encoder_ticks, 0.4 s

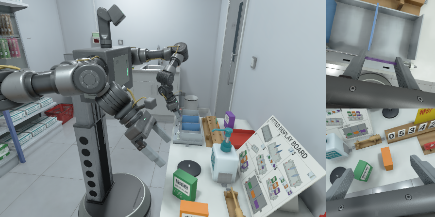R joints 65 97 -57 122 -56 -12 -67, 473 -551 290, 70 0 -72, 0 -100 0, 110. L joints 100 0 -122 120 -71 -30 32, 475 75 109, 46 3 -89, 5 -100 0, 55. Torso joints 788. Base. Camera 544 -998 607, -15 91 -38, 99 17 1
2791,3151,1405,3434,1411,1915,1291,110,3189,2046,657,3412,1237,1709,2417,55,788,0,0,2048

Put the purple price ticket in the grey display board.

2792,3149,1406,3434,1408,1914,1292,110,3140,1942,616,3375,1236,1686,2501,49,788,0,0,2048
